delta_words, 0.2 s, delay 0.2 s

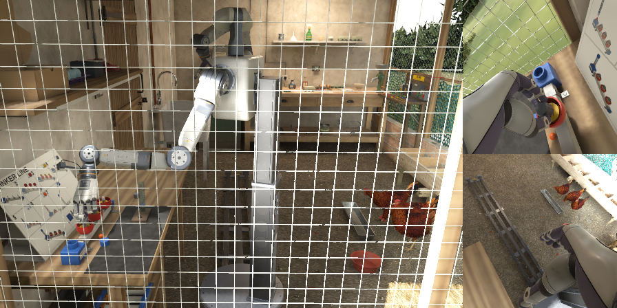R -140 221 2012, -34 92 19, 82 18 55, 96, tips 15 -12 123, 21 106 124, 4 106 125, -13 107 122, -28 104 102. L -520 621 1172, 0 100 0, -9 0 100, 20, tips 15 -29 124, 23 -64 125, 6 -63 126, -10 -41 57, -22 -41 52. Base. Camera 1571, 0 31 95, 100 -1 0

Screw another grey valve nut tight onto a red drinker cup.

R left 1 L away 1 cw 51 close 15t501484495i499508498m500509497r500500499l500500500 B500500500
